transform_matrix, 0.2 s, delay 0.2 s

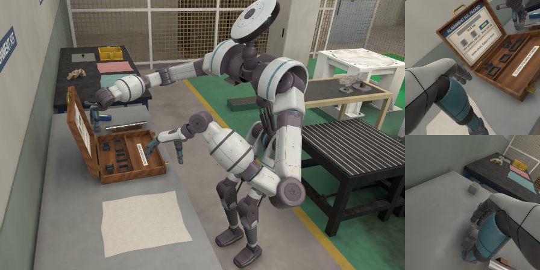R 691 -654 43, 16 -2 -99, -12 -99 0, 70, tips 21 13 153, 30 103 155, 6 103 154. L 596 46 175, 14 -10 -98, -76 63 -17, 119, tips 22 14 152, 30 -130 154, 6 -130 154. Base. Camera 1146 1071 950, -51 -70 -49, -82 57 4
right matrix: 0.978 -0.124 0.165 0.691 -0.123 -0.992 -0.019 -0.654 0.166 -0.002 -0.986 0.043; gripper: 0.070; thumb: 0.021 0.013 0.153; index: 0.030 0.103 0.155; middle: 0.006 0.103 0.154
left matrix: -0.637 -0.758 0.141 0.596 -0.771 0.629 -0.103 0.046 -0.010 -0.174 -0.985 0.175; gripper: 0.119; thumb: 0.022 0.014 0.152; index: 0.030 -0.130 0.154; middle: 0.006 -0.130 0.154
base: 0.000 0.000 0.000

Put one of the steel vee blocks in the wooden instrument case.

right matrix: 0.978 -0.123 0.167 0.691 -0.122 -0.992 -0.019 -0.653 0.168 -0.002 -0.986 0.044; gripper: 0.062; thumb: 0.021 0.018 0.153; index: 0.030 0.098 0.155; middle: 0.006 0.098 0.154
left matrix: -0.637 -0.758 0.142 0.595 -0.771 0.629 -0.104 0.046 -0.010 -0.175 -0.984 0.175
